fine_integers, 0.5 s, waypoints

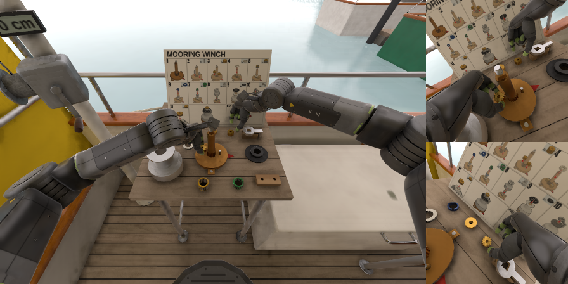R 640 -87 50, -9 24 -97, 94 35 0, 23, tips 15 20 124, 15 73 126, 6 43 74, -10 40 66, -21 39 60. L 516 40 49, 0 -26 -97, -100 -1 0, 11, tips 16 -29 124, 15 -65 125, 7 -45 63, -10 -43 56, -22 -41 51. Base. Head 0 38. Camera 157 0 471, 68 0 -74, 0 -100 0
64017,-8749,4990,-16654,-23978,-2250,2312,1515,2018,12443,1515,7333,12551,644,4327,7409,-978,3999,6627,-2100,3883,5969,51556,4039,4934,20885,-20748,2669,1081,1555,-2905,12406,1500,-6470,12499,674,-4502,6252,-1022,-4304,5615,-2187,-4147,5096,0,0,0,20,6714

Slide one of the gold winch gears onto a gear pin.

64023,-8762,4990,-16656,-23978,-2250,2291,1526,2027,12445,1509,7299,12548,641,4316,7383,-987,4014,6583,-2073,3873,5975,51530,3984,4173,20879,-20749,2682,0,1563,-4651,11807,1791,-4720,11926,673,-4508,6249,-1035,-4331,5604,-2139,-4122,5138,2,4,0,45,6722
